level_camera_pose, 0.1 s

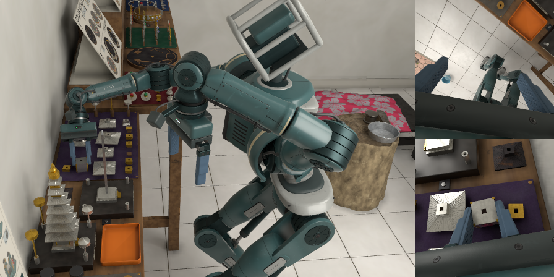R -347 896 1199, 17 70 -69, -97 0 -24, 34. L -11 586 796, -2 100 -3, -50 2 87, 110. Base. Camera 923, 3 55 84, 100 -6 0
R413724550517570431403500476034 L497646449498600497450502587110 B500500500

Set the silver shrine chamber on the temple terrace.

R413724550517570431403500476024
